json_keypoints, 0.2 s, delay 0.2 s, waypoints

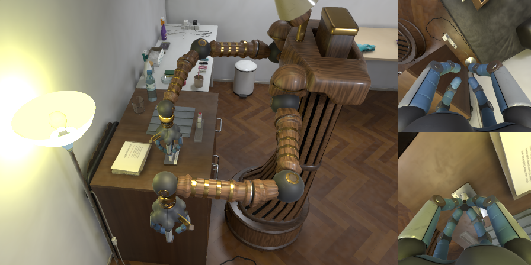R 621 279 935, 0 -1 -100, 19 -98 1, 21, tips 0 -20 178, 20 0 179, 0 20 178, -20 0 178. L 503 780 1018, 0 0 -100, -17 99 0, 33, tips 0 26 179, 26 0 179, 0 -26 178, -27 0 179. Base. Camera 311 1361 2062, 10 -74 -67, -99 -14 0
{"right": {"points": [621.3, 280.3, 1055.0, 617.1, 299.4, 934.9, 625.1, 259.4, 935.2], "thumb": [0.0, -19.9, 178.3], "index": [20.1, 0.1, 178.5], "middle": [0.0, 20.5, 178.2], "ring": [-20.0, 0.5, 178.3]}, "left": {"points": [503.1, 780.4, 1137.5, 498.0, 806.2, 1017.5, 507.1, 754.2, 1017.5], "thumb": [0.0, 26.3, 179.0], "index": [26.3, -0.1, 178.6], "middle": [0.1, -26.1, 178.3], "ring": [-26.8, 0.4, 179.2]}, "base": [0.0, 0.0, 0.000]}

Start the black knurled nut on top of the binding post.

{"right": {"points": [621.4, 280.6, 1054.8, 617.0, 301.0, 934.7, 625.8, 258.3, 935.0], "thumb": [0.0, -21.1, 178.5], "index": [21.2, 0.2, 178.6], "middle": [-0.3, 22.6, 178.4], "ring": [-21.3, 0.1, 178.5]}, "left": {"points": [502.6, 780.3, 1138.1, 497.6, 806.2, 1018.0, 506.7, 754.1, 1018.1], "thumb": [0.0, 25.2, 178.1], "index": [26.0, -1.0, 178.6], "middle": [0.0, -26.2, 178.3], "ring": [-26.7, 0.4, 179.2]}, "base": [-0.1, 0.0, 0.000]}
